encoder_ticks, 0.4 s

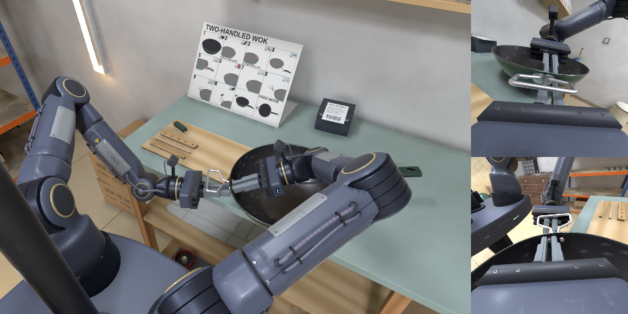R joints 21 61 27 82 16 78 58, 434 -44 84, -52 78 -35, 84 54 -4, 8. L joints 36 70 28 126 109 48 -23, 417 -19 67, 47 -88 -2, -87 -47 14, 7. Torso joints 529. Base. Camera -97 -351 746, 64 38 -67, 51 -86 0
2287,2744,2350,2978,2229,2939,2707,8,2454,2843,2371,3479,3283,2590,1791,7,529,0,0,2048

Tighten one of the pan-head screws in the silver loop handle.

2272,2743,2330,2983,2244,2934,2800,0,2455,2847,2382,3469,3262,2578,1841,5,529,0,0,2048
